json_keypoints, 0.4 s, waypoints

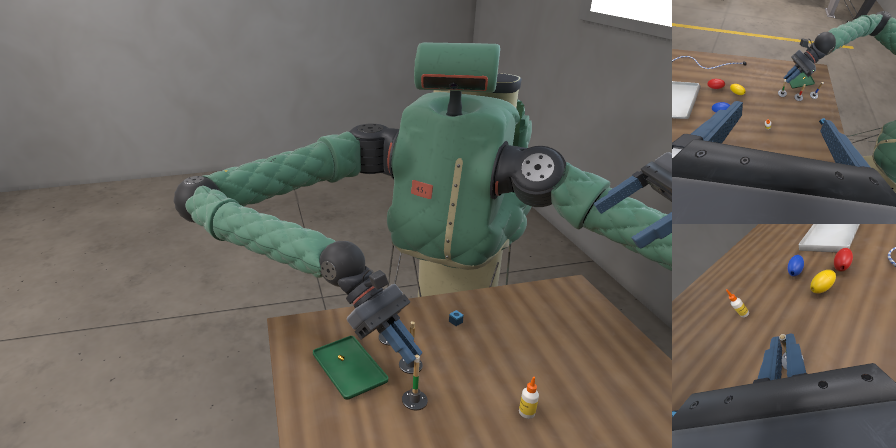R 730 170 109, 22 79 -57, 96 -27 0, 8. L 575 445 373, 43 -66 -61, -86 -51 -4, 110. Camera 1409 429 773, -75 -45 -48, -50 87 -3
{"right": {"points": [703.5, 74.5, 177.1, 716.4, 173.6, 109.1, 743.7, 166.0, 109.2]}, "left": {"points": [523.9, 525.0, 446.7, 519.5, 412.0, 370.3, 631.0, 478.6, 376.0]}}

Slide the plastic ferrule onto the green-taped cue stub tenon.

{"right": {"points": [705.5, 73.3, 173.9, 721.1, 171.1, 105.5, 740.7, 166.0, 105.6]}, "left": {"points": [524.7, 525.0, 446.3, 520.3, 412.1, 369.8, 631.8, 478.6, 375.6]}}
